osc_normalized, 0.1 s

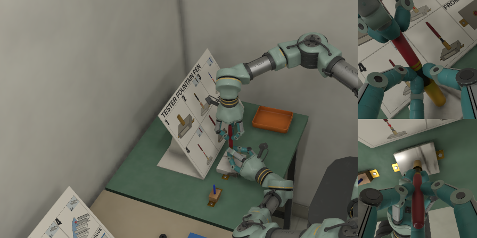R 571 -194 974, 0 0 -100, -67 -74 0, 9, tips 0 -13 146, 12 6 146, -9 7 145. L 568 -187 903, 92 -38 0, -38 -92 0, 3, tips 0 16 145, 5 -5 144, -4 -3 143. Base. Camera 15 921 2166, 42 -62 -66, -86 -49 -9

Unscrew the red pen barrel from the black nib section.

[0.000, 0.000, 0.000, 0.007, 0.000, 0.313, 1.00, 0.000, 0.000, 0.000, 0.000, 0.000, 0.000, 0.000, 0.000, 0.000, 0.000, 0.000, 0.000, 0.000, 0.000, 0.000, 0.63, 0.000, 0.000, 0.000, 0.000, 0.000, 0.000, 0.000, 0.000, 0.000, 0.000, 0.000, 0.000]
